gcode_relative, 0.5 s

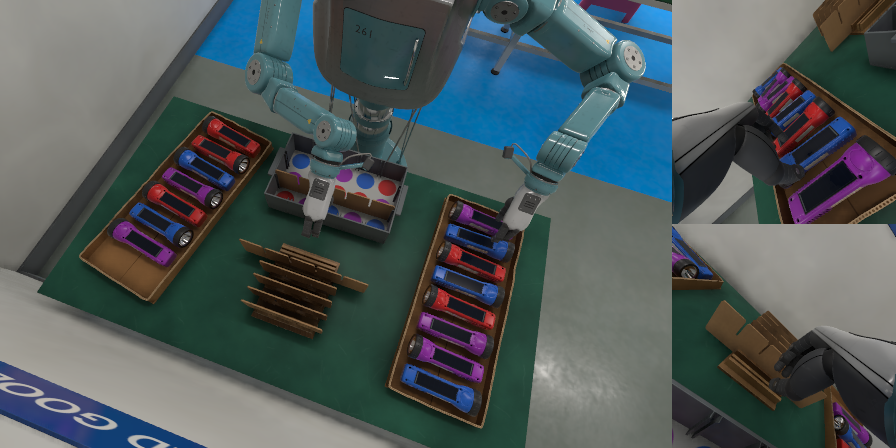R 601 5 903, 22 -2 -97, 97 1 22, 13, tips 15 33 124, 21 61 125, 4 61 125. L 439 421 885, 0 0 -100, -100 4 0, 28, tips 15 -17 124, 15 -76 125, 6 -43 75. Base. Camera 871 116 1642, -37 -9 -93, -33 94 5

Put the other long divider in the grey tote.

T1 G91 G1 X72.1 Y-0.3 Z-1.4 A1.5 B-2.5 C0.4 S12.6
